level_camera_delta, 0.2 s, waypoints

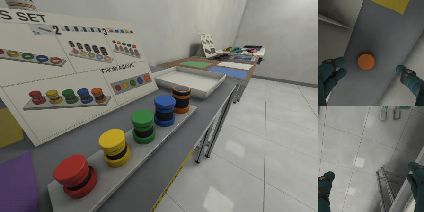R 382 -46 98, 0 100 1, -94 0 34, 126, tips 0 -75 146, 12 74 147, -12 74 147. L -402 83 424, 0 100 0, -95 0 32, 89, tips 0 54 146, 12 -52 146, -12 -52 146. Base. Head 20 32. Camera 208, 0 53 85, 100 0 0

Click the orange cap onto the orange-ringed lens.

R500500500 L518522518501500500501t500500500i500500500m500500500 B500500500 E499500
